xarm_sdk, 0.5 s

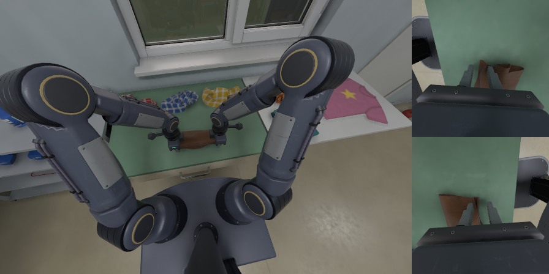R 356 -132 788, -1 0 -100, -100 4 1, 31. L 368 77 785, -1 0 -100, 100 -4 -1, 31. Base. Head -10 60. Camera 38 -12 1432, 49 -9 -87, -18 -98 0
right.set_servo_cartesian([355.6, -131.5, 787.9, 179.7, 0.0, -92.2])
right.set_gripper_position(238)
left.set_servo_cartesian([367.8, 77.4, 785.4, -179.6, 0.0, 87.8])
left.set_gripper_position(242)
base.move(0.0, 0.0, 0.0)
head.move(-10.2, 60.2)

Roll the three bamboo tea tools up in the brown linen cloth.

right.set_servo_cartesian([356.9, -131.8, 771.8, 180.1, -0.1, -92.2])
right.set_gripper_position(184)
left.set_servo_cartesian([368.1, 75.0, 772.2, -179.8, 0.0, 87.8])
left.set_gripper_position(187)
base.move(0.0, -0.1, 0.0)
